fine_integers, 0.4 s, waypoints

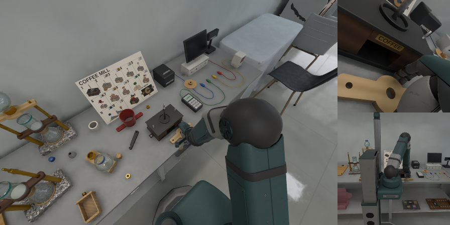R 269 435 17, 0 0 -100, 46 89 0, 96, tips 15 -12 123, 21 105 124, 4 105 126. Base. Head 50 57. Camera -15 227 788, 35 42 -84, 77 -64 0
26861,43511,1699,-7451,-30516,12,9600,1502,-1171,12311,2104,10505,12437,395,10476,12579,0,0,0,8726,9959

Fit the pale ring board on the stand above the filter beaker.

26892,43560,1497,-7454,-30518,2,7733,1502,429,12411,2104,9005,12537,395,9376,12479,16,0,4,8718,9959
